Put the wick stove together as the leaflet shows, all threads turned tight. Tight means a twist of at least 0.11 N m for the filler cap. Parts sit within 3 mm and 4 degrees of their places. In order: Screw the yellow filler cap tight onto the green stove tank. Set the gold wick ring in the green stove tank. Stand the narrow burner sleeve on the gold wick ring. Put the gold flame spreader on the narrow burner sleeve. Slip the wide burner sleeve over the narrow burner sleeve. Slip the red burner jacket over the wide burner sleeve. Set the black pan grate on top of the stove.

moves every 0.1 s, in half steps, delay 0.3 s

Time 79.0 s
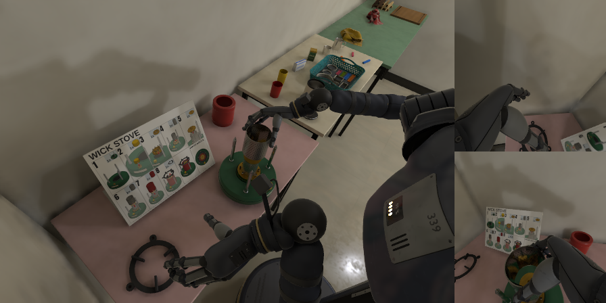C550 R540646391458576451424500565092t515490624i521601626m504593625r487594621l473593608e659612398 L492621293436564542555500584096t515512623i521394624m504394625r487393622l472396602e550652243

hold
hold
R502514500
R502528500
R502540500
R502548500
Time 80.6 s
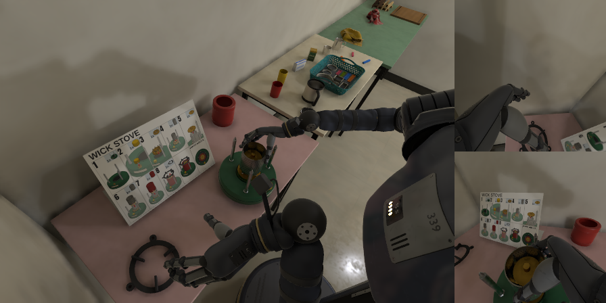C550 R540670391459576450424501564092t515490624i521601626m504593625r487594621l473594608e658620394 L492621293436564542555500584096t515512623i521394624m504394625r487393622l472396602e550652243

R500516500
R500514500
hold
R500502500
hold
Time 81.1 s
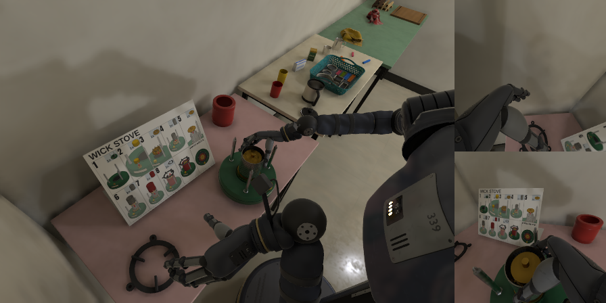C550 R540676392459576450424501565092t515490624i520601626m505593625r487594621l473594608e657621393 L492621293436564542555500584096t515512623i521394624m504394625r487393622l472396602e550652243

hold
Rt500507502i500498501m500498500l500501500
R500496500t500499500i500501500m499500500l500501500
R502480504t500499500i500502500m500502500r500502500
R507462507t500498499m500503500r500503500l500502499
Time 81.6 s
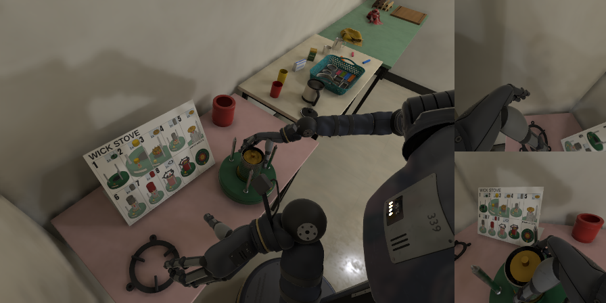C550 R540677391459576451424500565092t515490624i520601626m505593625r487594621l473594608e657622393 L492621293436564542555500584096t515512623i521394624m504394625r487393622l472396602e550652243

R511448509500502500500t500497499m500504500r500505500l500504498
R513442515500504500500t500499500i501502500m500510500r500508500l500508496
R523438528504510498500m500509500r500507500l499510495
R530438543505516493500t501502501i501501500r500506500
R520454564505524491500e514488495
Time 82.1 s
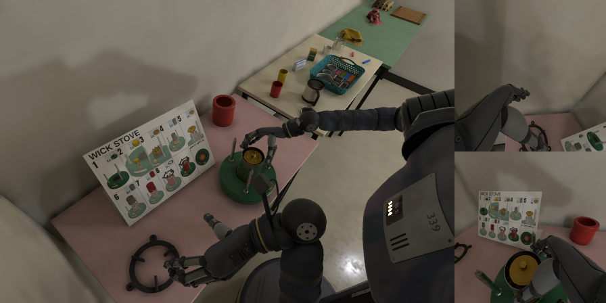C550 R541670393458577451424500565096t515487623i520603625m505596625r487597622l473594607e659618394 L492621293436564542555500584096t515512623i521394624m504394625r487393622l472396602e550652243

R504474582507526491500
R484496592507526491500
R469510595505524489500
R462518594503524490500
R464518594503524492500
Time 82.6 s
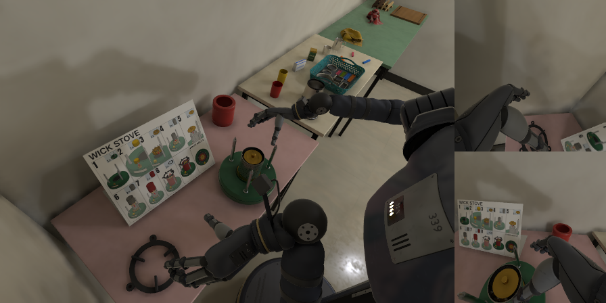C550 R546657407455581462436501577096t515488623i521604625m505605625r487606622l472602603e663614394 L492621293436564542555500584096t515512623i521394624m504394625r487393622l472396602e550652243

R466518591505524491500
R464518592505522491500e435506534
R464518592503522490500
R464518594501524490500m499500500
R462518594503524490500
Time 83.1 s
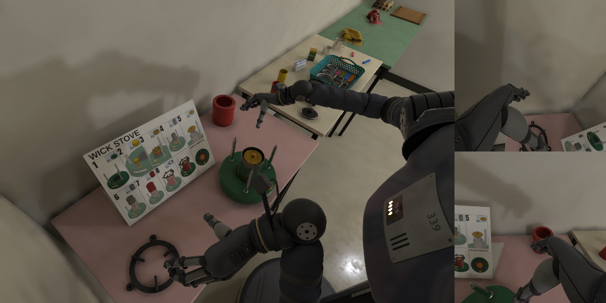C550 R537661433455586475455503589096t515489623i521604625m505605625r487606622l472603603e648618402 L492621293436564542555500584096t515512623i521394624m504394625r487393622l472396602e550652243

R464520592503524492500
R466526587503524492500
R468534585505522489500
R469544581507520489500
R475548573509520491500
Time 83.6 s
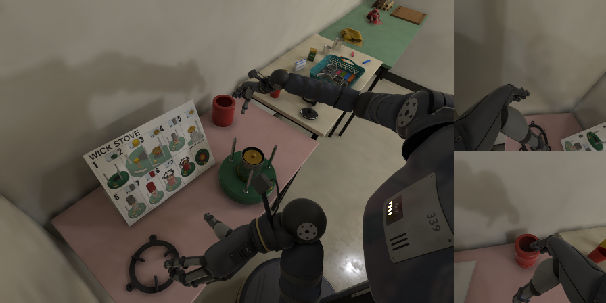C550 R527666459459590485475505597096t515488623i521604625m504605625r487606622l472603603e627620409 L492621293436564542555500584096t515512623i521394624m504394625r487393622l472396602e550652243

R481542552507516493500
R487528533506510495500
R493514517
R498506504502502498500
hold
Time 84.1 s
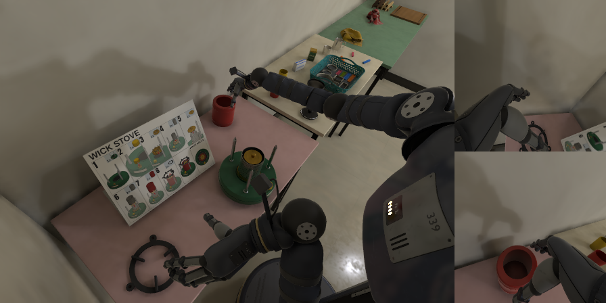C550 R520677480465594496493501600096t515489623i521604625m504605625r487606622l472603603e603623408 L492621293436564542555500584096t515512623i521394624m504394625r487393622l472396602e550652243

hold
hold
hold
hold
Rt500499500i500502499m500501500
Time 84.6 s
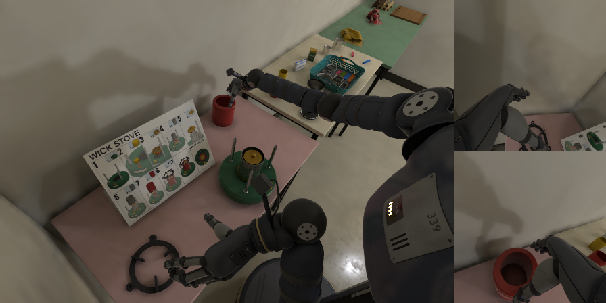C550 R520679482467594499496500600096t515489623i521604625m504605625r487606622l472603603e599623407 L492621293436564542555500584096t515512623i521394624m504394625r487393622l472396602e550652243

Rt500493497i500509496m500505498r500502499
Rt500485492i500517490m500512493r500509495l499506496
Rt502480487i500524484m500520487r500513492l498513490
Rt499483487i500514489m500519486r500520486l498516487
Rt498490491i500508492l498516486
Rm500506495r500511492
Rt498499498
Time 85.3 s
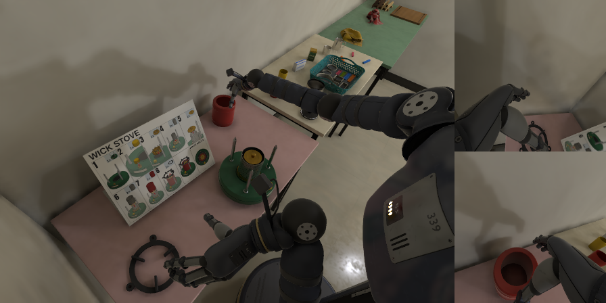C550 R520679482467594499496500600096t516474616i521621615m504617618r487614617l472607600e599623407 L492621293436564542555500584096t515512623i521394624m504394625r487393622l472396602e550652243

Rt501499499i500501499l499504495
R496508498t501504504i500495504m501495504r500494505l502495505
R488524497500500502500i500495504l502495505
R482538496i500496504m500495504r500494505l501495505
R480542498t500503503i500496503m500495504r500494504l500494505
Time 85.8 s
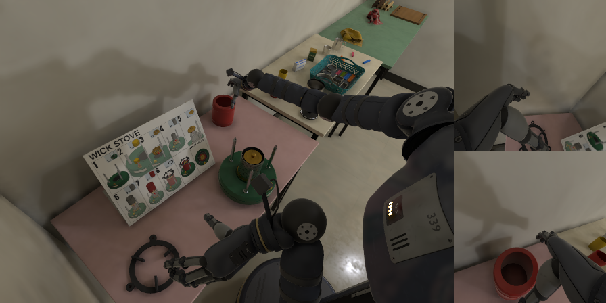C550 R520679482467594499496500600096t514464607i521629607m503630608r487631605l470622587e599623407 L492621293436564542555500584096t515512623i521394624m504394625r487393622l472396602e550652243

R482540500500498500500t500503503i500496504m500495504r500494504
R486536499t500504503i500495504m500495504r500494504l500495504
R490526499t500504502i500495504m500495504r500495503l500492506
R496512498t500504502i500494504m500495504r500495503
Rt500504502i500495503m500495503r500496503
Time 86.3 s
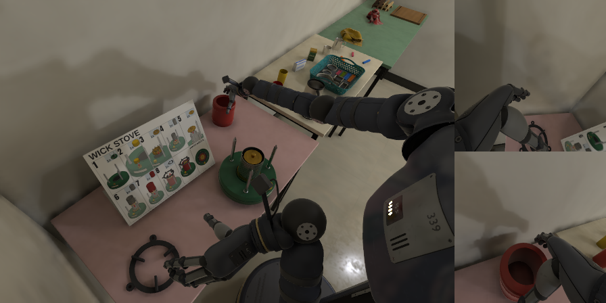C550 R515688482466594498495500600096t515470613i521622613m504622615r487621613l472610598e591624404 L492621293436564542555500584096t515512623i521394624m504394625r487393622l472396602e550652243

Rt500505503i500495504m500494504r500496503l500499500
Rt500505503i501500500m500495503r500496503l500501500
Ri500501499m500495503r500495503
Rt500498499m500494503r500495503l500505497
Rm500495502r500494502
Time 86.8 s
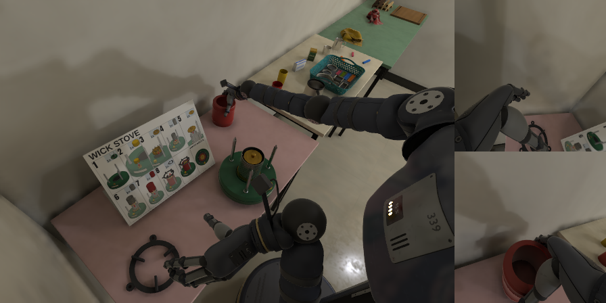C550 R514691481466594498495500600096t515477617i521616619m504614621r487614618l472601604e587623403 L492621293436564542555500584096t515512623i521394624m504394625r487393622l472396602e550652243

Rm500495501r500494501
Rt500506502i500497501m500498500r500499500
Rt500517506i500491504m500495501r500502500
Rt501528507i500486505m500492501l500499501
Rt501526505i499486504m500488501
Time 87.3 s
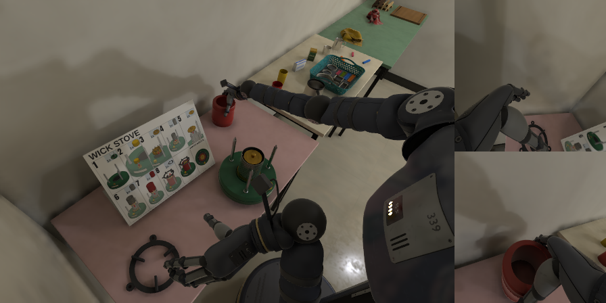C550 R514691481466594498495500600096t515476617i521617618m504607625r487605622l472607600e587623403 L492621293436564542555500584096t515512623i521394624m504394625r487393622l472396602e550652243

Rt500523504i499483506m500484502r500498500l500498501
Ri499482506m500483502l500497502
Rt498521503i500482506l500499501
Rt498521503
hold
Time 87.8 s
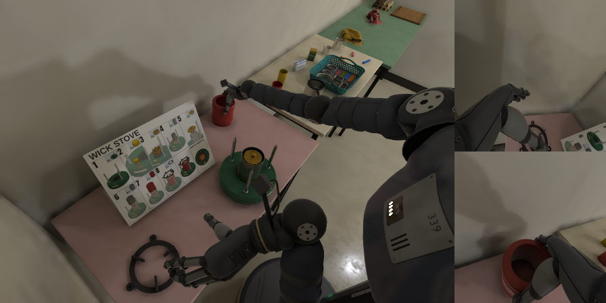C550 R514691481466594498495500600096t516489622i521613619m504608625r487606622l472606601e587623403 L492621293436564542555500584096t515512623i521394624m504394625r487393622l472396602e550652243

Rl500498501
hold
R500500500
R500496500t497520503i500481506m501482502l499502499
R500484500
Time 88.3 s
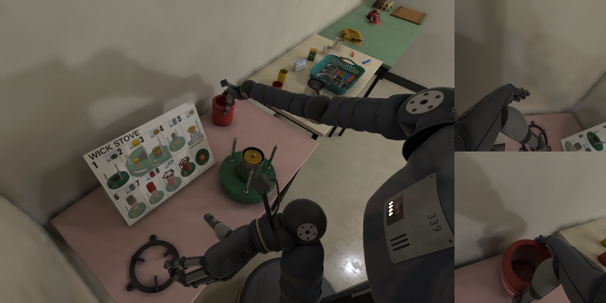C550 R514691481466594498495500600096t516488622i521613619m504608625r487605622l472602604e587623403 L492621293436564542555500584096t515512623i521394624m504394625r487393622l472396602e550652243

R500464500
R505450489
R515442466500496502500
R525440445500492500500t499519503i498481506e594508513
R532440429500488500500
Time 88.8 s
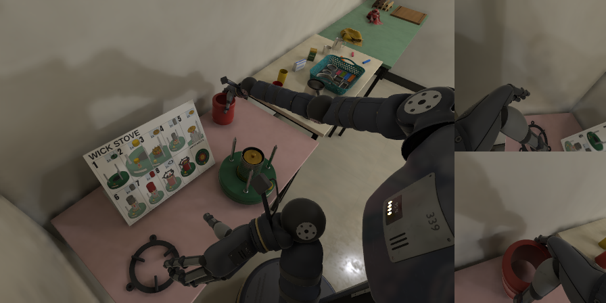C550 R514687481466594498495500600096t514488622i522613619m504608625r487605622l472602604e590624404 L492621293436564542555500584096t515512623i521394624m504394625r487393622l472396602e550652243

R535440420500488500500
R537440418498488500500
R535440418498486500500t500518503
R535440416500486500500
R535440416500486500500
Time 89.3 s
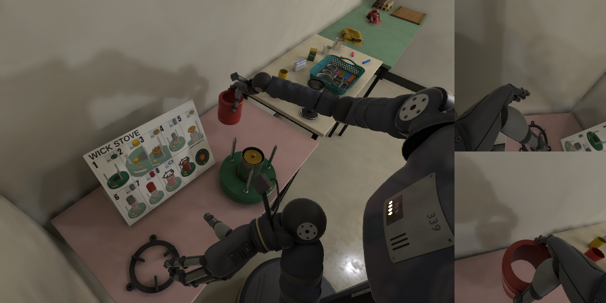C550 R522671465466594496487499599096t514488622i521613620m504608625r487605622l472602604e613625407 L492621293436564542555500584096t515512623i521394624m504394625r487393622l472396602e550652243

R533440419498486500500e561464508
R531442419498486500500e553464507
R529442417498486500500e547468504
R529440417498484500500t499517503i499480506m500481502
R529438417500484500500
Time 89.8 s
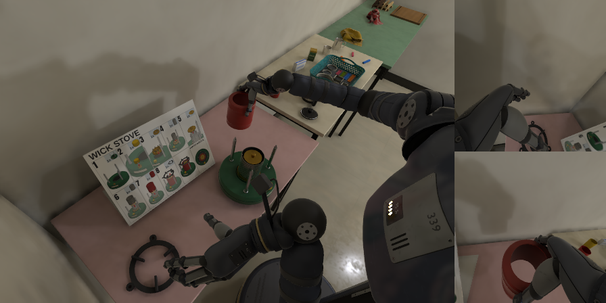C550 R531656443467594492475499597096t515488622i521613619m504608625r487605622l472602604e632618409 L492621293436564542555500584096t515512623i521394624m504394625r487393622l472396602e550652243

R527440417500484500500
R524442415500484500500
R522450414500484500500
R520464408498486500500e508494499
R510490407498488500500
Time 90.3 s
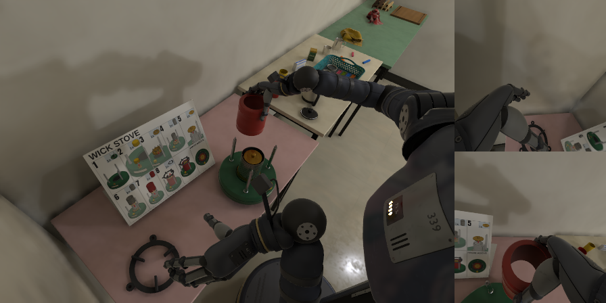C550 R539640420468594488462499593096t515487622i521613620m504608626r487605622l472602604e643612408 L492621293436564542555500584096t515512623i521394624m504394625r487393622l472396602e550652243

R498522410500490500500t498517502i499479506m501481501
R491536425500492500500
R491534445498494500500
R493522468
Rm501479501
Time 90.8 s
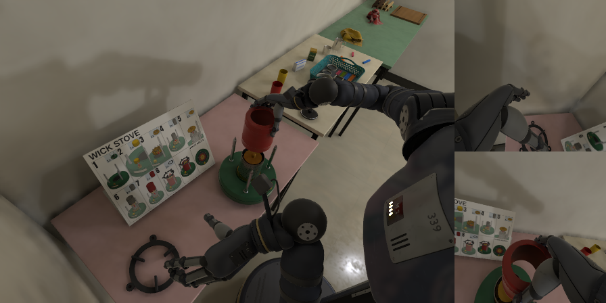C550 R542638396469594484452499588096t515488622i521613619m504608626r487605622l472602604e644612408 L492621293436564542555500584096t515512623i521394624m504394625r487393622l472396602e550652243

R500500498
hold
hold
hold
hold
hold
